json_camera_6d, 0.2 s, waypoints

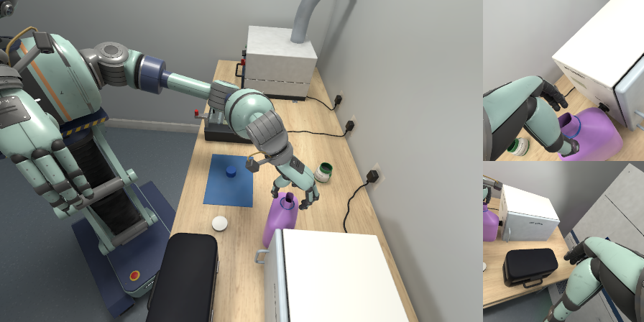R -284 18 365, -6 67 74, 67 58 -47, 96, tips 15 -12 123, 21 106 124, 4 106 125, -13 107 122. L 129 101 579, -7 67 74, -94 -29 18, 59, tips 15 -8 125, 24 -81 126, 6 -84 125, -10 -40 66. Camera 697, 5 -67 -74
{"right": {"position": [-0.284, 0.018, 0.365], "rotation": [0.740, -0.472, 0.480, 0.671, 0.576, -0.468], "gripper": 0.096, "thumb": [0.015, -0.012, 0.123], "index": [0.021, 0.106, 0.124], "middle": [0.004, 0.106, 0.125], "ring": [-0.013, 0.107, 0.122]}, "left": {"position": [0.129, 0.101, 0.579], "rotation": [-0.333, 0.684, -0.649, -0.940, -0.291, 0.177], "gripper": 0.059, "thumb": [0.015, -0.008, 0.125], "index": [0.024, -0.081, 0.126], "middle": [0.006, -0.084, 0.125], "ring": [-0.010, -0.040, 0.066]}}

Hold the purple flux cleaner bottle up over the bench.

{"right": {"position": [-0.283, 0.017, 0.365], "rotation": [0.740, -0.472, 0.480, 0.671, 0.575, -0.468], "gripper": 0.096, "thumb": [0.015, -0.012, 0.123], "index": [0.021, 0.106, 0.124], "middle": [0.004, 0.106, 0.125], "ring": [-0.013, 0.107, 0.122]}, "left": {"position": [0.128, 0.103, 0.582], "rotation": [-0.334, 0.678, -0.654, -0.939, -0.297, 0.172], "gripper": 0.048, "thumb": [0.015, -0.016, 0.124], "index": [0.024, -0.077, 0.126], "middle": [0.006, -0.080, 0.125], "ring": [-0.010, -0.040, 0.067]}}
